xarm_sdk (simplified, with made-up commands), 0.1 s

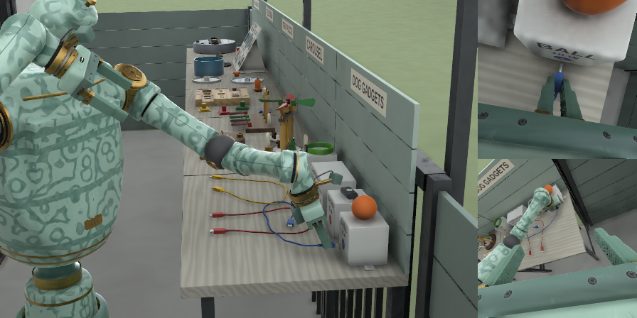R 384 -116 441, 51 60 -61, 55 -78 -31, 110. L 655 255 45, 30 25 -92, 59 -81 -2, 11. Camera 1237 -1051 712, -51 81 -31, 85 53 -2
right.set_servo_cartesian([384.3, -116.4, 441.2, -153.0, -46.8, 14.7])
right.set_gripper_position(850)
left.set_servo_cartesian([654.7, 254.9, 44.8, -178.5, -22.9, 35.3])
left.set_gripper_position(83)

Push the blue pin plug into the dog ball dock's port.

right.set_servo_cartesian([384.1, -116.3, 441.3, -153.0, -46.8, 14.7])
left.set_servo_cartesian([659.1, 257.8, 45.6, -178.6, -22.9, 35.3])
left.set_gripper_position(0)
